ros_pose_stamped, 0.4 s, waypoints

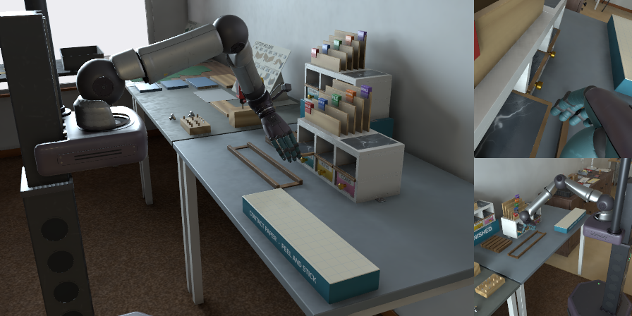R 643 116 70, 36 0 -93, -6 -100 -3, 77, tips 15 1 125, 21 93 126, 4 94 125, -12 95 121, -28 96 107. Base. Camera -43 -1217 630, 33 87 -36, 93 -36 -3
pose: {position: {x: 0.6428, y: 0.1156, z: 0.0704}, orientation: {x: -0.982, y: 0.030, z: -0.185, w: 0.008}}
gripper: {position: 0.0774}
thumb: {thumb_x: 0.0150, thumb_y: 0.0011, thumb_z: 0.1247}
index: {index_x: 0.0207, index_y: 0.0933, index_z: 0.1256}
middle: {middle_x: 0.0042, middle_y: 0.0938, middle_z: 0.1253}
ring: {ring_x: -0.0124, ring_y: 0.0950, ring_z: 0.1214}
little: {little_x: -0.0276, little_y: 0.0961, little_z: 0.1065}
base: {forward: 0.0000, left: 0.0000, turn_left: 0.000}

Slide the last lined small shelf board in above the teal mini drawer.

pose: {position: {x: 0.6814, y: 0.1157, z: 0.0704}, orientation: {x: -0.976, y: 0.030, z: -0.215, w: 0.009}}
gripper: {position: 0.0732}
thumb: {thumb_x: 0.0148, thumb_y: 0.0029, thumb_z: 0.1252}
index: {index_x: 0.0206, index_y: 0.0926, index_z: 0.1256}
ring: {ring_x: -0.0125, ring_y: 0.0956, ring_z: 0.1216}
little: {little_x: -0.0276, little_y: 0.0964, little_z: 0.1064}
base: {forward: -0.0002, left: -0.0002, turn_left: 0.000}
